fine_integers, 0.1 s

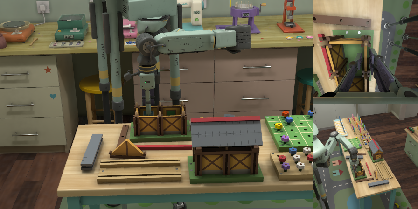R 484 -131 86, 0 -1 -100, -93 37 -1, 20. Base. Camera 2012 -675 831, -85 32 -41, 37 93 -3
48449,-13125,8577,17541,-25982,166,2000,0,0,0

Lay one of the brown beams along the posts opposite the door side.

48449,-13125,10377,17542,-25982,163,2000,2,2,0
